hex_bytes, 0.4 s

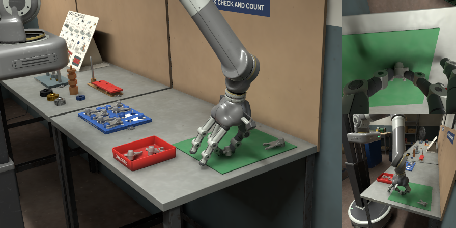R 134 619 1375, -14 97 20, -90 -4 -44, 19, tips 0 -23 176, 30 95 176, 0 20 178, -30 95 176. Base. Camera 652, -2 34 94, 100 5 0

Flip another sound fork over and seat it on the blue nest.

8107FF84D805B9A828F92800800800800800800800800800800800800800800800
